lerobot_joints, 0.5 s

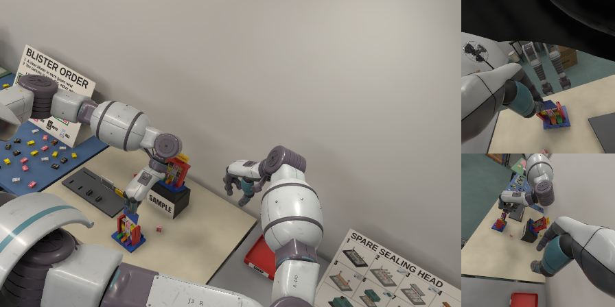R joints 83 70 -68 104 110 -68 -45, 616 -324 329, 1 0 -100, 27 96 0, 16, tips 22 32 153, 23 84 155, 9 54 92. L joints 86 22 -92 94 115 -95 -96, 478 -29 165, -10 10 -99, 98 16 -8, 0, tips 22 -45 153, 26 -62 154, 9 -56 79. Torso joints 547. Base. Camera -224 -643 1274, 69 30 -66, 53 -83 17
{"right_j1.pos": 83.2, "right_j2.pos": 69.6, "right_j3.pos": -68.0, "right_j4.pos": 103.8, "right_j5.pos": 110.1, "right_j6.pos": -68.1, "right_j7.pos": -45.2, "right_grip.pos": 14, "right_thumb_x.pos": 21.7, "right_thumb_y.pos": 32.4, "right_thumb_z.pos": 153.0, "right_index_x.pos": 22.7, "right_index_y.pos": 83.9, "right_index_z.pos": 154.7, "right_middle_x.pos": 8.9, "right_middle_y.pos": 53.8, "right_middle_z.pos": 92.3, "left_j1.pos": 85.7, "left_j2.pos": 21.8, "left_j3.pos": -91.9, "left_j4.pos": 94.4, "left_j5.pos": 115.1, "left_j6.pos": -95.1, "left_j7.pos": -95.6, "left_grip.pos": 0, "left_thumb_x.pos": 22.0, "left_thumb_y.pos": -45.2, "left_thumb_z.pos": 153.3, "left_index_x.pos": 26.5, "left_index_y.pos": -61.9, "left_index_z.pos": 154.3, "left_middle_x.pos": 8.6, "left_middle_y.pos": -55.8, "left_middle_z.pos": 78.9, "t1.pos": 547.3, "forward.pos": 0.0, "left.pos": 0.0, "turn_left.pos": 0.0}

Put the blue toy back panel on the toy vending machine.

{"right_j1.pos": 83.2, "right_j2.pos": 69.5, "right_j3.pos": -68.0, "right_j4.pos": 103.7, "right_j5.pos": 110.1, "right_j6.pos": -68.1, "right_j7.pos": -45.2, "right_grip.pos": 13, "right_thumb_x.pos": 21.5, "right_thumb_y.pos": 31.8, "right_thumb_z.pos": 153.0, "right_index_x.pos": 22.9, "right_index_y.pos": 83.8, "right_index_z.pos": 154.2, "right_middle_x.pos": 8.8, "right_middle_y.pos": 53.9, "right_middle_z.pos": 92.5, "left_j1.pos": 85.5, "left_j2.pos": 22.6, "left_j3.pos": -91.9, "left_j4.pos": 96.6, "left_j5.pos": 112.7, "left_j6.pos": -92.2, "left_j7.pos": -93.1, "left_grip.pos": 0, "left_thumb_x.pos": 24.6, "left_thumb_y.pos": -65.2, "left_thumb_z.pos": 146.3, "left_index_x.pos": 27.7, "left_index_y.pos": -51.8, "left_index_z.pos": 150.2, "left_middle_x.pos": 8.7, "left_middle_y.pos": -55.1, "left_middle_z.pos": 79.5, "t1.pos": 547.3, "forward.pos": -0.1, "left.pos": 0.1, "turn_left.pos": 0.0}
